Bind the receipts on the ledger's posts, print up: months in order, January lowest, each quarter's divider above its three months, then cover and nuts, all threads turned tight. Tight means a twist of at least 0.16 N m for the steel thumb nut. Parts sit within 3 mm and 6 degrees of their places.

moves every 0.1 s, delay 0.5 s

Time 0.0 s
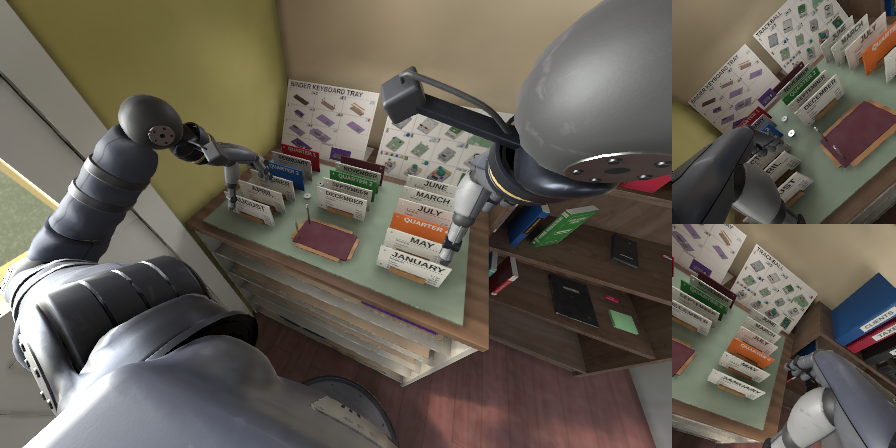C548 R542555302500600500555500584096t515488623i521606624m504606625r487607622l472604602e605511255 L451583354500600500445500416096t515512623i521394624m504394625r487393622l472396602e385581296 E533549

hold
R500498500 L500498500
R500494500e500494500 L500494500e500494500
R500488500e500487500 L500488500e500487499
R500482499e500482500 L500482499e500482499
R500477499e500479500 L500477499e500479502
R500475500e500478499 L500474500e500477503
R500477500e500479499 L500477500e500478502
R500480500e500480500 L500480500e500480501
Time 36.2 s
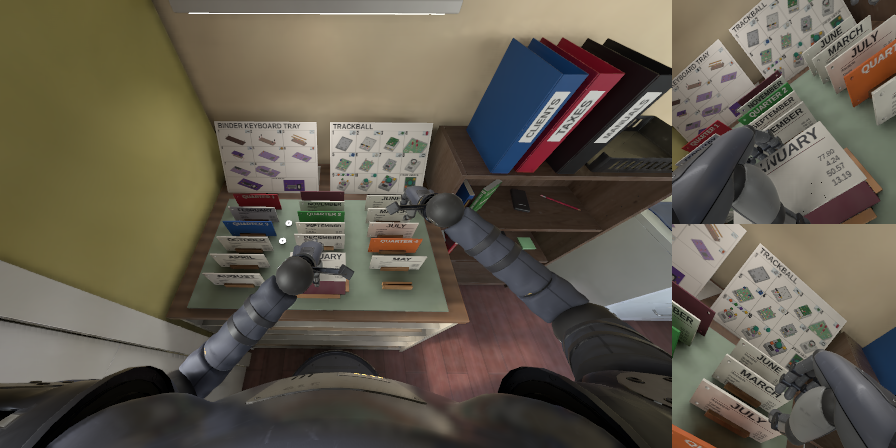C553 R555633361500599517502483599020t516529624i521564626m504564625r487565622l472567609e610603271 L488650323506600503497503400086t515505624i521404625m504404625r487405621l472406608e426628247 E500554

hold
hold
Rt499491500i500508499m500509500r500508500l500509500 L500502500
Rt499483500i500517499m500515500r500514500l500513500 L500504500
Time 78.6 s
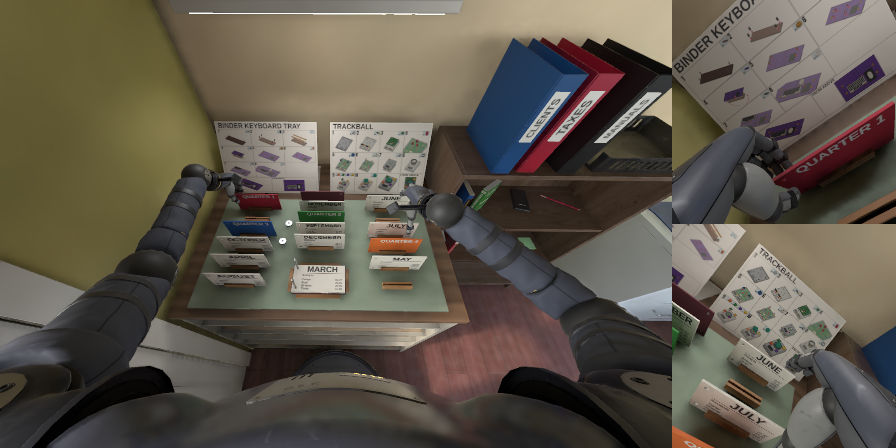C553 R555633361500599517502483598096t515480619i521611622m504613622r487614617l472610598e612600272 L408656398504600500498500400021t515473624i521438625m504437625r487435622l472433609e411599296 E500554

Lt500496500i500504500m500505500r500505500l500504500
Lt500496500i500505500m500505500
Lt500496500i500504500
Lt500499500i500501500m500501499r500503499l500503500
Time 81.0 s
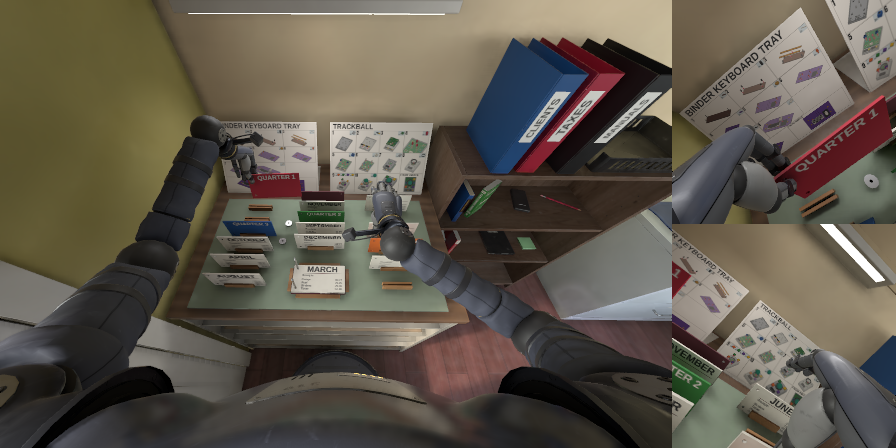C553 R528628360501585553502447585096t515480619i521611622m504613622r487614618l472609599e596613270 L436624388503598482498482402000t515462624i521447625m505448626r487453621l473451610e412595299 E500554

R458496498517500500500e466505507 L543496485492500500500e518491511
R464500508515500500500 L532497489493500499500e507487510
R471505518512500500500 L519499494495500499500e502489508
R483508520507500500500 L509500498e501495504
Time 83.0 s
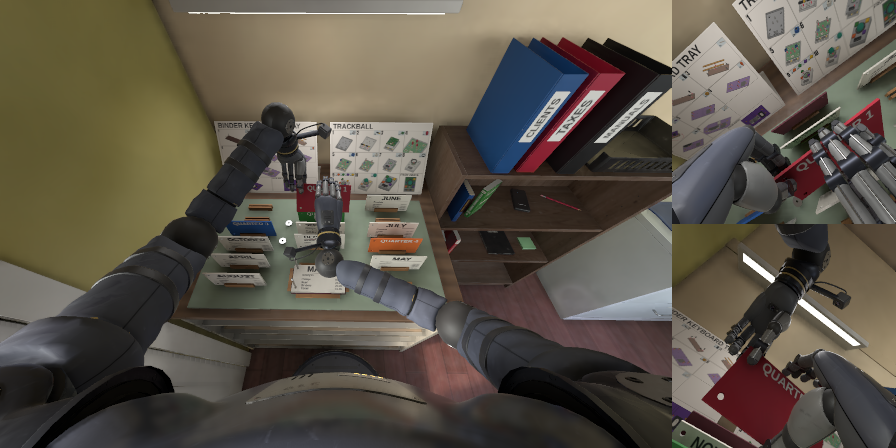C553 R490627370494549587499413549091t515492624i521595625m504601625r487602621l473596606e564621277 L475620374503590456498456410000t516462624i521447625m504449625r487453621l473452610e430590309 E500554

Rt500505502i500499500m500496500
Rt500511502
Rt500500501i500509500m500510500r500513500l499510495
R500499499t500488495i500523493m500520496r500521496l500513493
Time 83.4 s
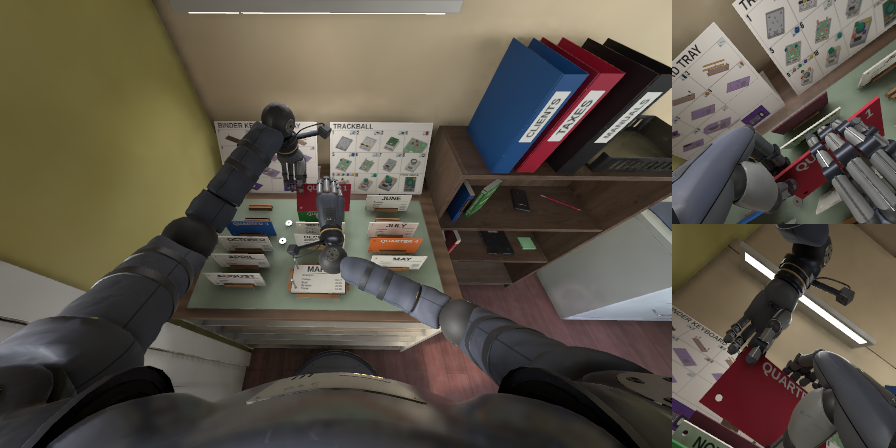C553 R491627371492550586498414550094t515486622i521595625m504596625r487593621l473593608e566620278 L475620374503590456498456410000t516462624i521447625m504449625r487453621l473452610e430590309 E500554

R500499498t501485493r500517496
R500499498t500492496i500510495r500509497l500509495
Rt500499499i500503498
R500500499t501501501i500501499
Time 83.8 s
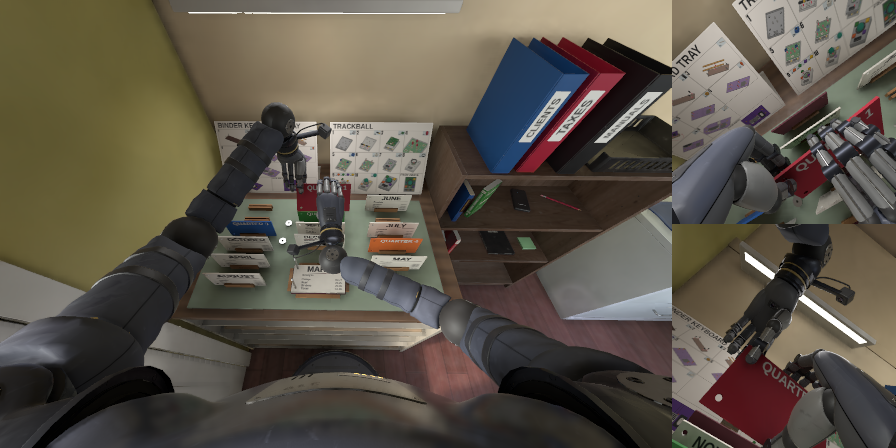C553 R491627371492550586498414550087t514492624i521594626m504594625r487594622l473595607e566620278 L475620374503590456498456410000t515462624i521447625m504449625r487453621l473452610e430590309 E500554

Rt502500500i500502498
Rt501500500
Rt499501500i501504497
R500501500500500501500t498511505i501489503m500491504r500490503l500493505
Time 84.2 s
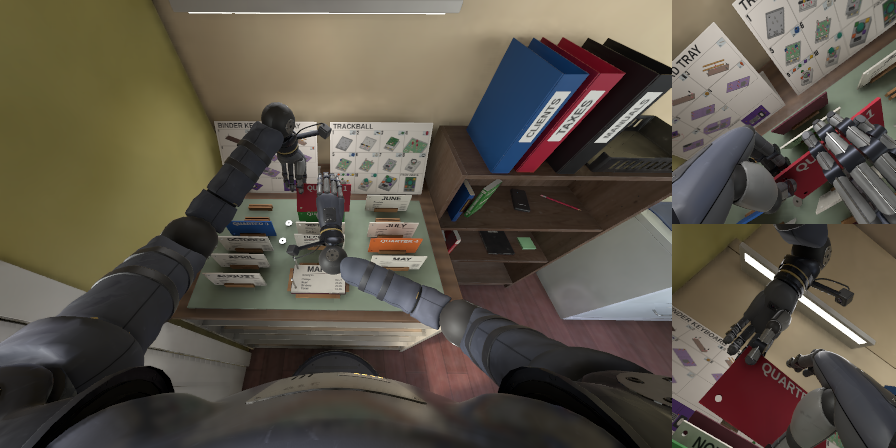C553 R491626371492550586498414550096t515478618i521611622m504613621r487613618l472609599e566620277 L475620374503590456498456410000t515462624i521447625m504448625r487453621l473452610e430590309 E500554

R499502501501501503500t499514505i500485502m500488504r500486503l500490506
R499503501502501504500t500513504i500487501m500488503r500488503l500490506
R499503501502501503500t500510502m500490501r500492501l500492504
R499502501501501502500t500496499i500504500m501500500r500494500l500495503
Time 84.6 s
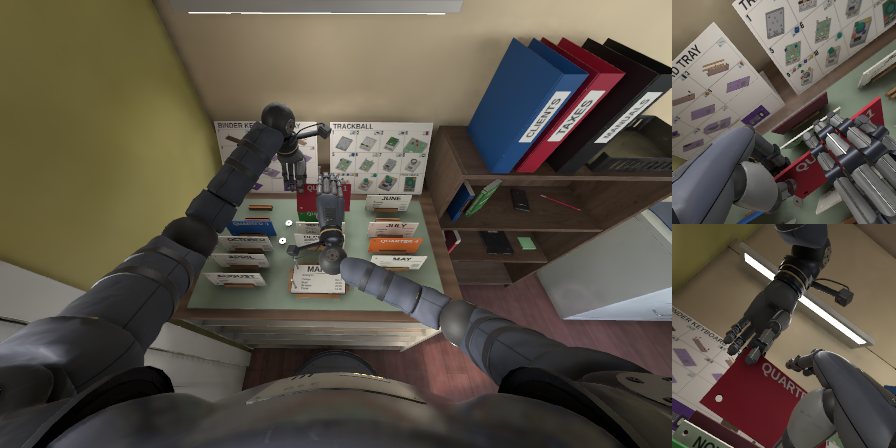C553 R491626370492550586498414550096t516480619i520609623m504614621r487614618l472611598e566620277 L475620374503590456498456410000t515462624i521447625m504448625r487453621l473452610e430590309 E500554

Rt500495499i500502501m500502500r500496500
R500500500t500497500i500500501m500501500r500496500l500497502
Rt500501501i500498500
Rt500508501m500497500
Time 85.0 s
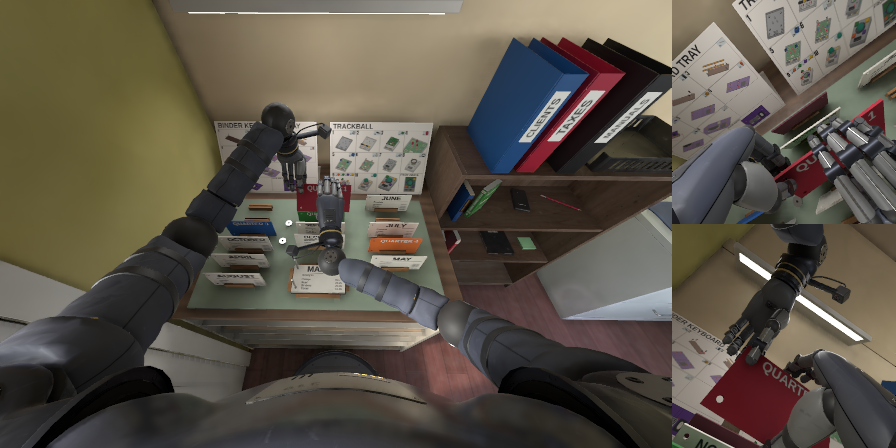C553 R491627371491548587502413549090t515492624i521594625m504601625r487601621l472601604e565621277 L475620374503590456498456410000t515462624i521447625m504448625r487453621l473452610e430590309 E500554

Rt500510501i500498499m500495500
Rt500497499i500497500m500495500
Ri500501500m500495500 Lt500494498i500504498m500502499
Rt500506501i500499500m500501500l500498501 Lt501500500i500499500m500501500e497497501
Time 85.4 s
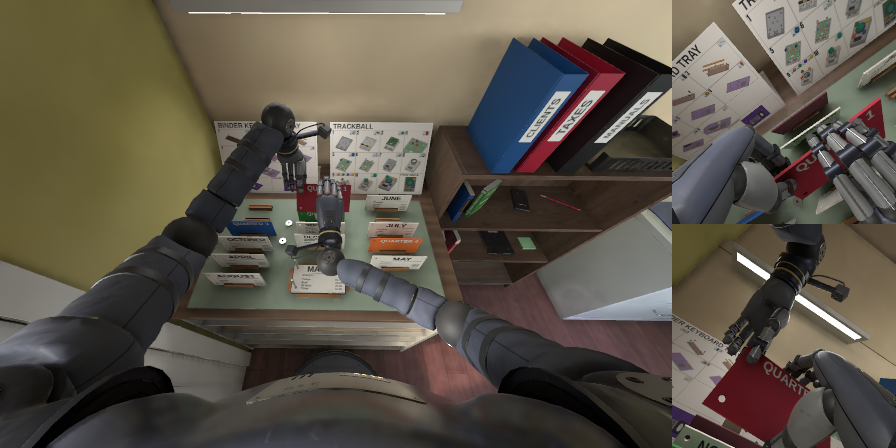C553 R490628371491548587504412548095t515489623i521597626m504601625r487595621l472596607e564621277 L475620374503590456498456410000t515462624i521447625m504448625r487453621l473452610e430590309 E500554

Ri500499500m500502500l500499500 Lt500502500i500498500m500499500r500498500l500498500
Rm500502500r500499500l500498501 Lt500503500i500497500m500497500r500497500l500497500
Lt500503500i500496500m500496500r500495500l500496500
Rt500504501 Lt500508500i500491500m500489500r500487501l499487501
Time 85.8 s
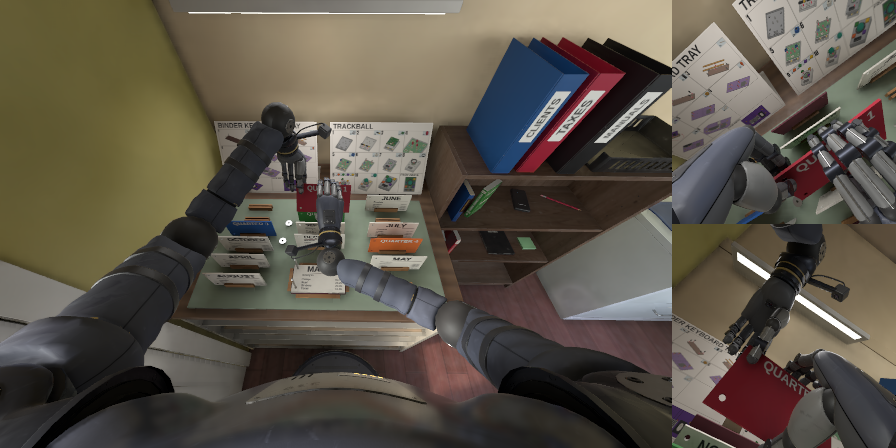C553 R490628371491548587504412548089t515491623i521595625m504595625r487595621l472595607e564621277 L475620374503590456498456410000t515462624i521447625m504448625r487453621l473452610e430590309 E500554

Lr500489500l500488500
Lt500504500r500492500
Lr500494500l501495499
Lt500499500i500499500l500495500
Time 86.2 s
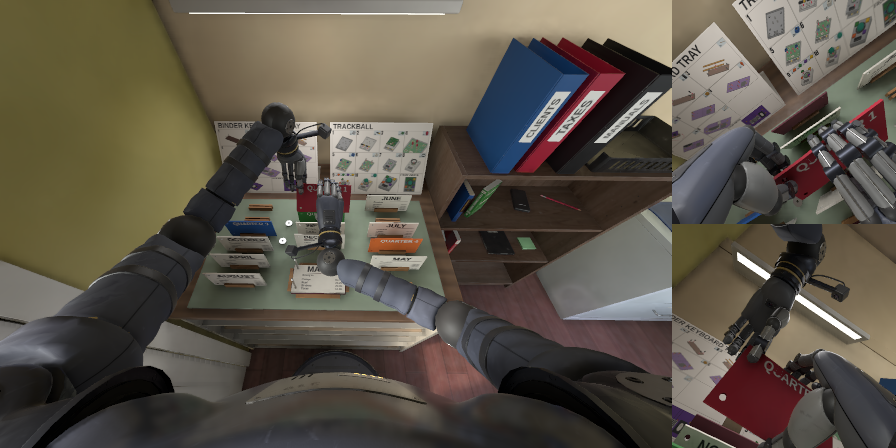C553 R490628371491548587504412548086t515495624i521596625m504596625r487595621l473592608e564621277 L475620374503590456498456410005t516465624i521444625m504446625r487451621l473449610e430590309 E500554

hold
L500499500l499498500e496496502
L500496502e496492504
L499490505
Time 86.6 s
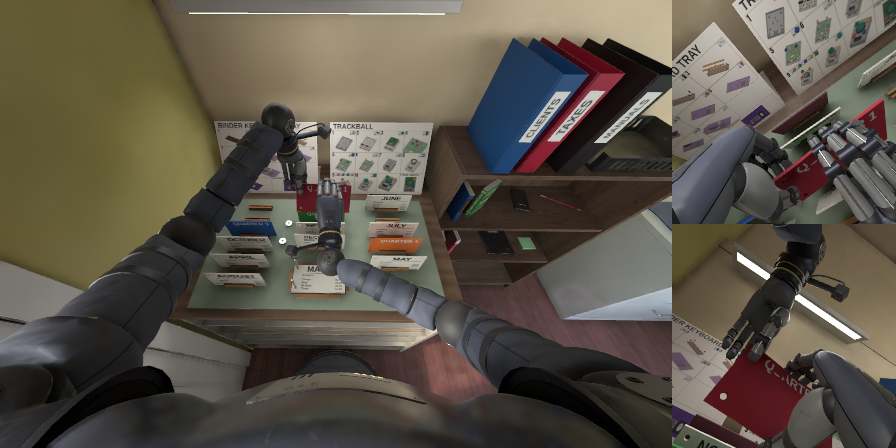C553 R490628371491548587504412548086t515495624i521596625m504596625r487595621l472592608e564621277 L475620374503590456498456410020t515472624i521436625m504436625r487439621l473437610e429590309 E500554

R500501498499500500500 L495486507502500500500
R500502494496500500500 L487485509506500501500
R499503489491501499500 L477492508511500501500
R497505483487501498500 L469506501515500500500
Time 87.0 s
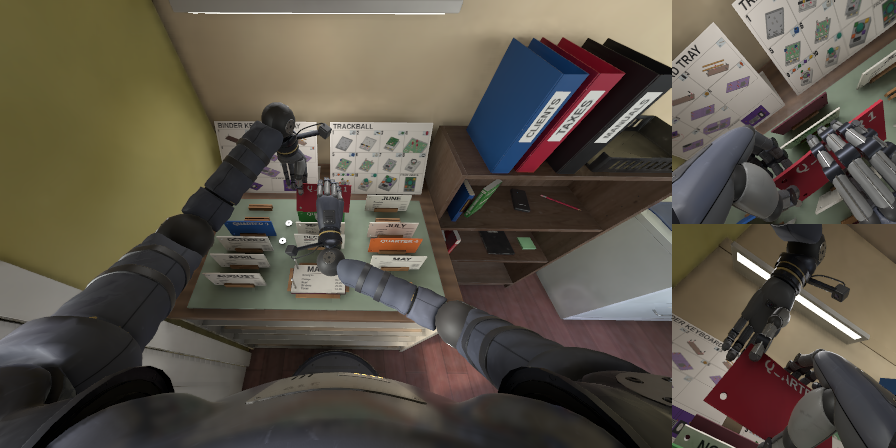C553 R490628371491548587504412548086t515495624i521596625m504596625r487595621l472592608e564621277 L475620374503590456498456410020t515471624i521436625m504436625r487435622l472433610e429589310 E500554

R496506479484500498500 L465517496517500500500
R496507477482500497500 L465520495517500501500e466526466
R497507478481500497500e497503494 L466520496517500501500
R498508479481500498500e495502497 L467521496517500501500
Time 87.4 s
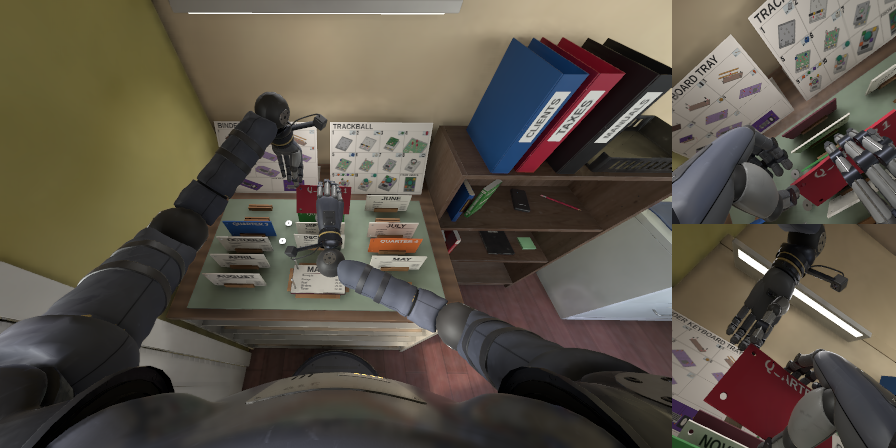C553 R490629369491552585504415552086t515495624i521596625m504596625r487595621l472592608e564621276 L471615378502592462499462408020t515471624i521436625m504436625r487435622l472433609e427586311 E500554

R498508480481501498500e493502497 L467520497516500501500
R497508479481501497500e490501497 L468519496516500500500
R496508479482500497500e489501498 L473516497513500500500
R497508479482500497500e488501499 L481511497509500501500
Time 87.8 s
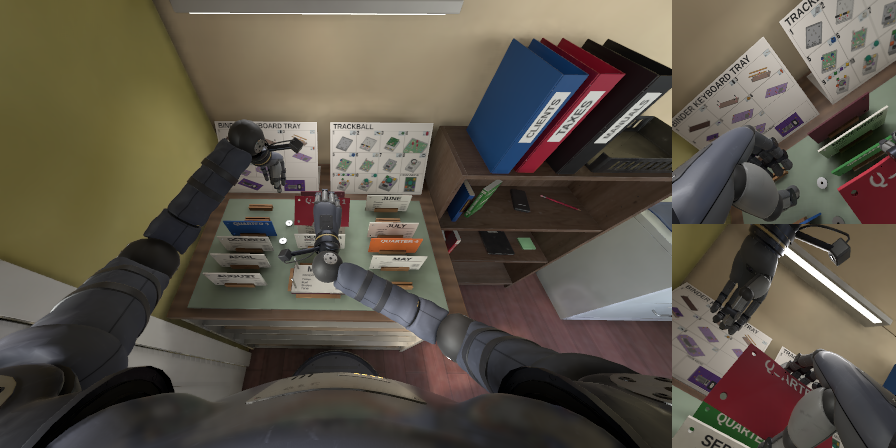C553 R489633360494572569501430572086t515495624i521596625m504596625r487595621l472592608e564624271 L456622378501599486499486401020t515471624i521436625m504436625r487435622l472433609e413595300 E500554

R498509479481500498500e486501499 L490506499505500501500
R498510480481501498500e486500499
R497512478482501497500 L500501500500500500500
R497516474484500497500 L500500500
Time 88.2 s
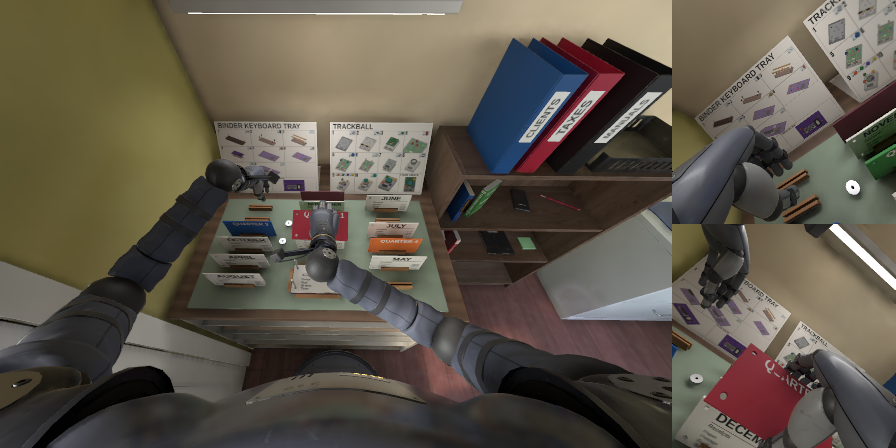C553 R488637350497589546500454589086t515495624i521596625m504596625r487595621l472592608e561625270 L442631377501599511499511401020t515471624i521436625m504436625r487435622l472433609e399601283 E500554

R498518475488500498500
R499516481
R500511488498500500500
R501505495
